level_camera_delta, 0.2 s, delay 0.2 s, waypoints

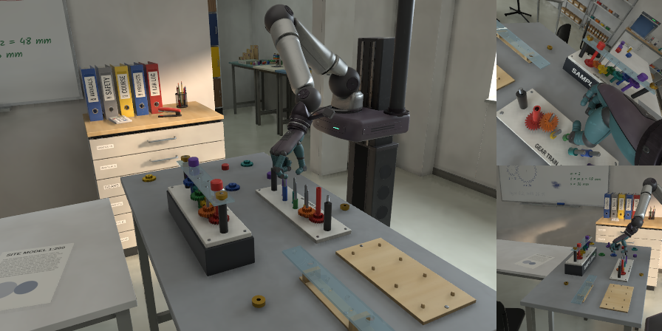R 109 411 1030, 11 98 -15, -80 0 -60, 20, tips 17 23 106, 17 72 107, 7 44 74, -10 40 66, -21 39 59. Base. Camera 532, -1 34 94, 100 4 0

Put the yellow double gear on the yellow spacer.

R449499540502512500499t500501500i500499500m500500499r500500500l500500499 B500501500
